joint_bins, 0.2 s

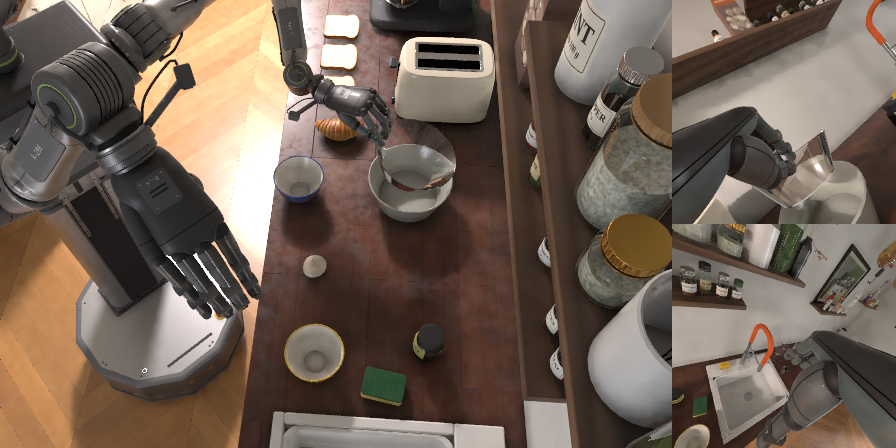R joints 120 8 33 13 -106 33, 755 37 766, 9 11 -99, 99 -10 8, 114, tips 18 -13 147, 25 124 148, 5 125 149, -15 125 145, -33 123 122. L joints -39 81 129 -39 -51 115, 451 624 210, 66 24 -72, -67 -24 -70, 0, tips 22 -48 147, 29 -65 151, 5 -63 149, -15 -63 145, -33 -60 130. Torso joints 892. Camera 1125 -90 1449, -39 33 -86, 66 75 -1

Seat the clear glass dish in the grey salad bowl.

128 128 128 128 128 128 255 128 128 128 128 128 128 128 128 128 128 128 128 128 128 128 139 102 123 129 141 96 0 128 128 128 128 128 128 128 128 128 128 128 128 128 128 128 128
